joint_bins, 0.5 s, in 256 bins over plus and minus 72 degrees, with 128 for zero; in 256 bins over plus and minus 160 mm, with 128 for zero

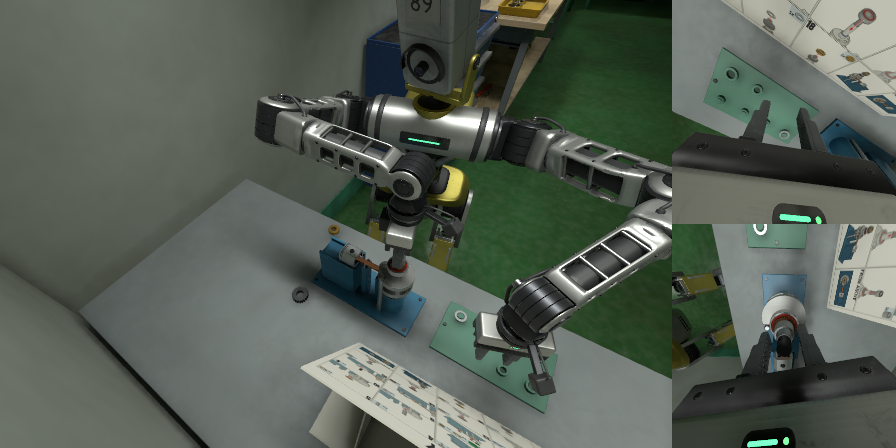R joints 115 11 -97 93 -66 86 -13, 388 23 226, 0 1 -100, 100 4 0, 37. L joints 110 44 -116 90 -75 79 51, 490 241 132, 0 0 -100, 16 -99 0, 39. Torso joints 347. Base. Camera 786 74 764, -60 -29 -75, -38 92 -5

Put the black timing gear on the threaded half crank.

134 134 132 125 134 137 118 87 128 128 128 128 128 128 128 89 129 128 128 128
